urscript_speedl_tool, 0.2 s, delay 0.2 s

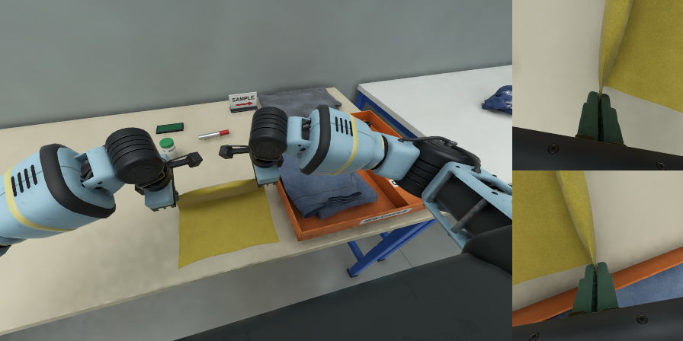R 9 428 358, -7 96 28, -22 -29 93, 2. L -213 428 296, -7 96 28, 24 29 -92, 2. Base. Head -14 48. Camera 520, 0 74 67, 100 0 0

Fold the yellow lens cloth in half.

speedl(in_tool([-0.003, -0.085, -0.023, -0.32, -0.01, 0.00]), a=5) # right
rq_move(252) # right
speedl(in_tool([0.001, 0.089, -0.026, 0.33, 0.01, 0.00]), a=5) # left
rq_move(254) # left
set_base([0.000, 0.000, 0.00])
set_head([0.00, 0.00])
